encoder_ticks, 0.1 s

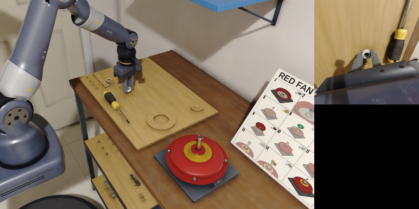R joints -13 41 86 0 53 85, 515 108 45, 0 0 -100, -95 -30 0, 27. Torso joints 498. Base. Camera 52 -738 715, 46 63 -62, 82 -57 3
1898,2519,3025,2052,2648,3019,27,498,0,0,2048

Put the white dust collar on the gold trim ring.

1961,2477,3036,2051,2680,2958,23,498,0,0,2048
